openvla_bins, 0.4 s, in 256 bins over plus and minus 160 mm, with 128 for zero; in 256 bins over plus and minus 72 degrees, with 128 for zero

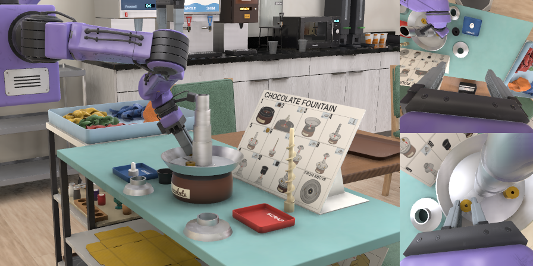R -29 46 1625, 50 86 14, -11 23 -97, 25. L -93 -324 1719, 0 97 23, -53 -19 83, 94. Base. Camera 537, 0 -97 -23

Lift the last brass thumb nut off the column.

126 109 120 128 128 128 41 128 128 128 128 128 128 255 128 128 128
